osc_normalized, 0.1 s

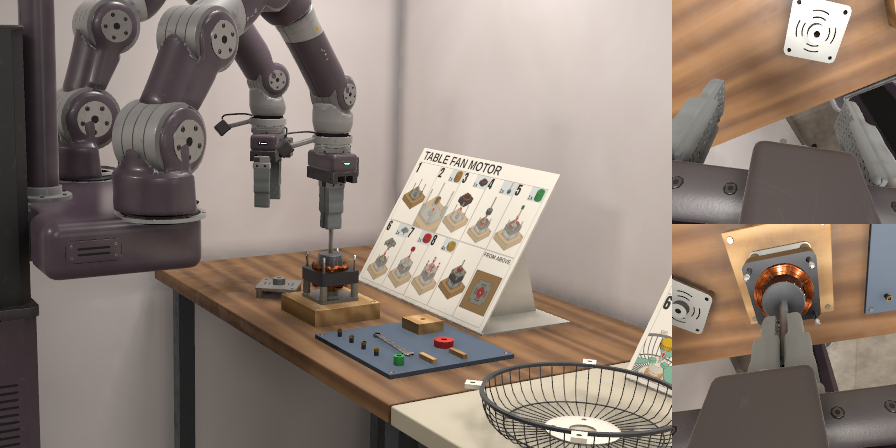R 442 0 160, 0 0 -100, 1 -100 0, 8. L 420 211 173, 0 0 -100, -60 -80 0, 94. Base. Camera -441 -1586 493, 48 86 -18, 87 -49 2

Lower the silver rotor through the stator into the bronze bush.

[0.000, 0.000, -0.017, 0.000, 0.000, 0.000, 1.00, 0.000, 0.000, 0.000, 0.000, 0.000, 0.000, -0.99, 0.000, 0.000, 0.000]
